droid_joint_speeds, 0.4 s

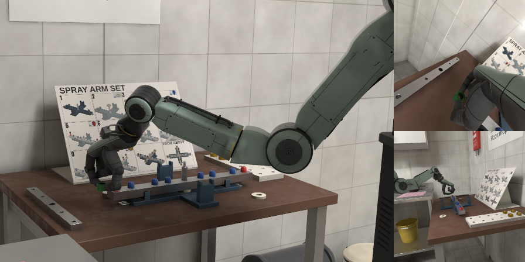R joints -69 29 81 -21 -78 34, 379 609 55, 1 0 -100, 84 55 1, 11, tips 23 35 128, 24 76 130, 8 53 77, -13 51 68. Torso joints 679. Base. Camera -1057 664 487, 96 -19 -19, -19 -98 3

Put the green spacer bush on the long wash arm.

[0.45, -0.26, 0.69, 0.56, -0.22, -0.95, 1.00, 0.000, 0.000, 0.000, 0.000, 0.000, 0.000, 0.000, 0.000, 0.000, 0.000, 0.000, 0.000, 0.000, 0.000, 0.000, 0.000]
